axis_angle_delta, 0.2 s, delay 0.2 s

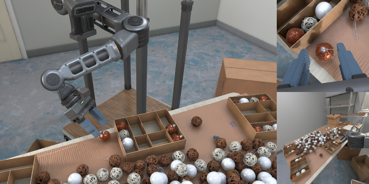R 576 489 57, -26 62 -74, 92 38 0, 49. Camera 933 980 626, -61 -54 -58, -66 75 0

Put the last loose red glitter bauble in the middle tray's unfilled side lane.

position: -0.4 1.2 -2.9; rotation: -0.87 -0.47 0.12 0.5; gripper: 4.4
